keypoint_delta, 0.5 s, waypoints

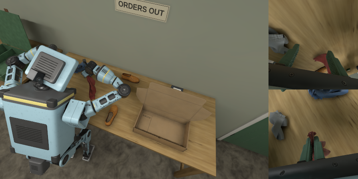R -375 866 803, -44 83 35, 62 -1 79, 6. L -574 897 900, 38 91 -18, 87 -28 41, 70. Base. Camera 1071, 5 79 61, 100 -6 0

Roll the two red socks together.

R498460517492481532490481522 L479508508526473524560481479
